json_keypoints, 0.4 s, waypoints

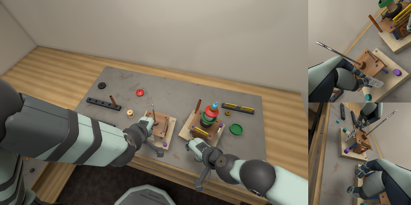R 390 -144 92, 0 0 -100, 71 71 0, 32, tips 13 17 105, 20 62 105, 5 62 105, -8 34 55. L 410 36 130, 3 -1 -100, -100 -8 -3, 0, tips 13 -31 105, 14 -43 105, 5 -38 54, -8 -36 48. Base. Camera 219 -87 675, 50 23 -83, 32 -94 -7
{"right": {"points": [390.0, -144.3, 212.5, 371.5, -162.7, 92.5, 408.3, -126.0, 92.5], "thumb": [12.9, 17.1, 104.8], "index": [20.1, 61.7, 105.1], "middle": [5.2, 61.6, 105.0], "ring": [-8.3, 33.6, 55.3]}, "left": {"points": [407.1, 37.0, 249.6, 400.4, 35.1, 129.4, 420.4, 36.6, 130.0], "thumb": [13.0, -31.0, 104.7], "index": [13.9, -43.1, 105.5], "middle": [5.3, -37.6, 53.8], "ring": [-8.2, -35.9, 48.3]}, "base": [0.0, 0.0, 0.000]}

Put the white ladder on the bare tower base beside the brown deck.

{"right": {"points": [390.2, -144.2, 212.5, 371.7, -162.6, 92.5, 408.5, -125.9, 92.4], "thumb": [13.0, 17.1, 104.8], "index": [20.1, 61.1, 105.0], "middle": [5.2, 61.7, 105.0], "ring": [-8.3, 33.6, 55.4]}, "left": {"points": [410.0, 38.3, 248.6, 403.3, 36.4, 128.4, 423.4, 37.9, 129.0], "thumb": [14.6, -39.1, 102.4], "index": [14.7, -38.2, 103.6], "middle": [5.4, -37.6, 53.7], "ring": [-8.2, -35.5, 48.3]}}
